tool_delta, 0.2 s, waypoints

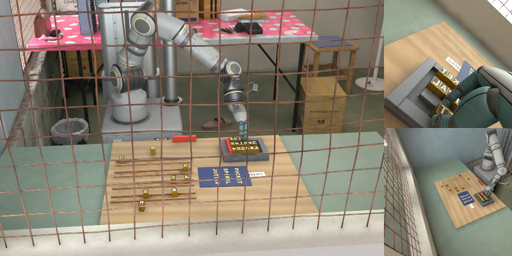R 161 694 1298, 13 99 -3, 6 -4 -100, 4, tips 13 27 104, 13 50 105, 6 37 53. Base. Camera 743, 0 45 89, 100 1 0

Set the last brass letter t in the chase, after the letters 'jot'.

R498502502507501501502t500498500i500501500m500500500 B500500500
